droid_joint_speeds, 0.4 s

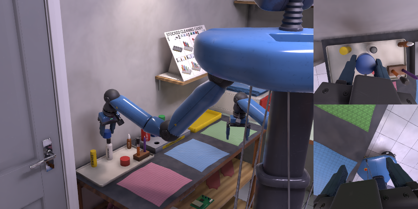R joints -32 30 73 0 -102 32, 527 69 92, 0 0 -100, 0 -100 0, 94. L joints 69 31 86 10 -98 -26, 325 748 186, 26 22 -94, 64 -77 0, 44. Torso joints 717. Base. Camera -1204 334 938, 93 10 -36, 11 -99 0

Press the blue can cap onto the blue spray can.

[0.00, 0.00, 0.00, 0.00, 0.00, 0.00, 0.00, -0.39, -0.09, 0.17, -0.18, -0.02, 0.47, 0.64, 0.000, 0.000, 0.000, 0.000]
